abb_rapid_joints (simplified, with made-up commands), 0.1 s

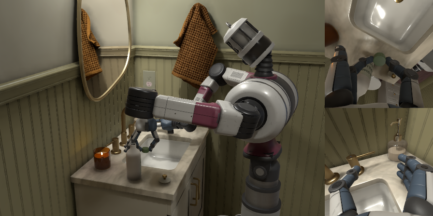R joints 101 27 40 103 -6 74 49, 700 -194 217, 98 -6 -18, -6 -100 -4, 89, tips 0 -55 145, 23 53 147, 0 52 147, -23 53 146. L joints 110 37 71 106 -84 -79 103, 515 162 245, 4 4 -100, -81 -58 -6, 24, tips 0 23 144, 23 -84 143, 0 -19 146, -23 -84 143. Torso joints 218. Camera -231 1289 851, 48 -82 -30, -86 -50 0
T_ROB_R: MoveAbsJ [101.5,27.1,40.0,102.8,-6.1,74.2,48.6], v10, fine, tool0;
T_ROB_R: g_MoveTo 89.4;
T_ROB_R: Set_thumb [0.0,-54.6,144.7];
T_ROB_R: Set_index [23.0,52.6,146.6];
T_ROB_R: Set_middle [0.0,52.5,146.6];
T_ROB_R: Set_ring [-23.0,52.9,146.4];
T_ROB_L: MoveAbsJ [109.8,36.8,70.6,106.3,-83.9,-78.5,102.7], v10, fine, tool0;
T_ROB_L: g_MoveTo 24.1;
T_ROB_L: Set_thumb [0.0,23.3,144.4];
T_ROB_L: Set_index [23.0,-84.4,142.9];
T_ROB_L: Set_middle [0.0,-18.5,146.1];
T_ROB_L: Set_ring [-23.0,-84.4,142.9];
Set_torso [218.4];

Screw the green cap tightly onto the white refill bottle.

T_ROB_R: MoveAbsJ [103.0,27.6,39.1,107.0,-11.6,66.1,50.3], v300, fine, tool0;
T_ROB_R: g_MoveTo 90.1;
T_ROB_R: Set_thumb [0.0,-54.9,144.7];
T_ROB_R: Set_index [23.0,52.9,146.6];
T_ROB_R: Set_middle [0.0,52.8,146.6];
T_ROB_R: Set_ring [-23.0,53.2,146.4];
T_ROB_L: MoveAbsJ [114.2,37.5,72.0,105.0,-80.4,-82.2,113.6], v300, fine, tool0;
T_ROB_L: g_MoveTo 9.5;
T_ROB_L: Set_thumb [0.0,8.7,139.5];
T_ROB_L: Set_index [23.0,-88.7,139.9];
T_ROB_L: Set_middle [0.0,3.4,137.1];
T_ROB_L: Set_ring [-23.0,-88.7,139.9];
Set_torso [214.1];
